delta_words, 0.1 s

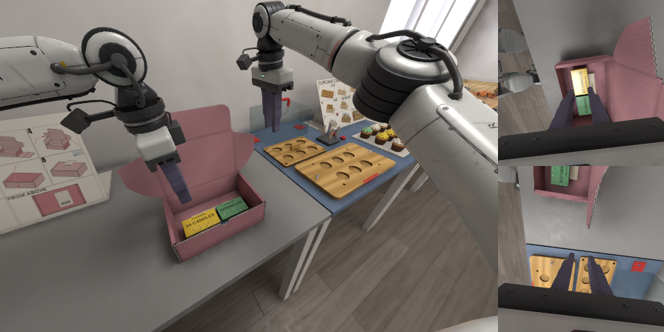R 76 216 511, 12 99 7, -50 0 87, 30. L -151 274 270, 9 99 6, -50 -1 86, 30. Base. Camera 439, 0 60 80, 100 0 0

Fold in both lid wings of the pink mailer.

R right 0 L left 52 up 23 near 30 tipnear 3 tipleft 3 B500500500
